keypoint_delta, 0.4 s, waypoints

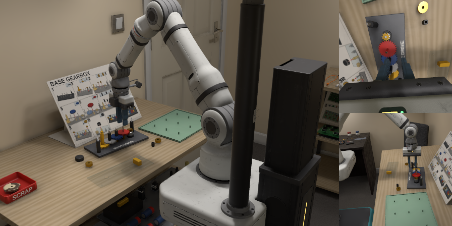R -199 642 1501, 0 100 0, 69 0 -73, 27. Base. Camera 1511, 0 37 93, 100 0 0

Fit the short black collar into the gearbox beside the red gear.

R613544486500501499500501499 B500500500
